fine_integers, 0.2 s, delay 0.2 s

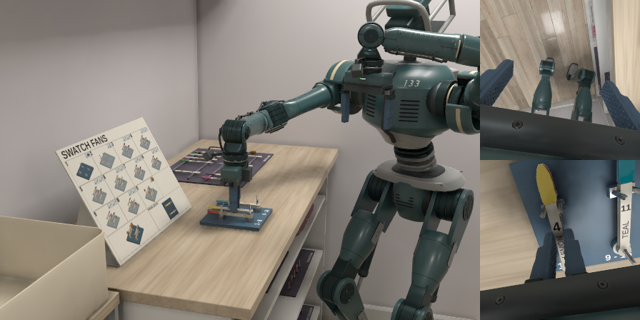R 627 -169 852, 1 0 -100, -89 -46 0, 11. L 459 122 1107, 0 0 -100, 0 -100 0, 110. Base. Camera 1706 894 1399, -69 -67 -26, -70 72 0
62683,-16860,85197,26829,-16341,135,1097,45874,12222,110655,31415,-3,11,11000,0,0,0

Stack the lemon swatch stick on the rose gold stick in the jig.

62685,-16879,84670,26834,-16333,143,0,45878,12226,110653,31418,-4,12,11000,3,24,-2
